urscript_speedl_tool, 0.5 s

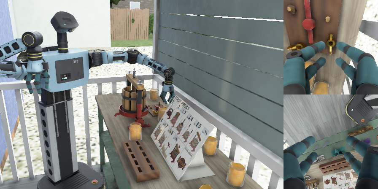R -460 352 1032, 0 100 0, 6 0 100, 57, tips 19 -37 131, 19 37 132, -19 36 131, -19 -36 131. L 205 649 1666, -1 100 0, 93 1 38, 20, tips 18 18 131, 19 -18 131, -19 -18 131, -19 18 131. Base. Camera 742, 1 34 94, 100 -2 0

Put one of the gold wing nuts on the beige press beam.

speedl(in_tool([0.000, 0.000, 0.000, 0.00, 0.00, 0.00]), a=5) # right
rq_move(125) # right
set_thumb([0.000, 0.000, 0.000]) # right
set_index([0.000, 0.000, 0.000]) # right
set_middle([0.000, 0.000, 0.000]) # right
set_ring([0.000, 0.000, 0.000]) # right
speedl(in_tool([-0.006, -0.001, 0.041, -0.01, 0.01, 0.02]), a=5) # left
rq_move(209) # left
set_thumb([0.000, 0.000, 0.000]) # left
set_index([0.000, 0.000, 0.000]) # left
set_middle([0.000, 0.000, 0.000]) # left
set_ring([0.000, 0.000, 0.000]) # left
set_base([0.000, 0.000, 0.000])
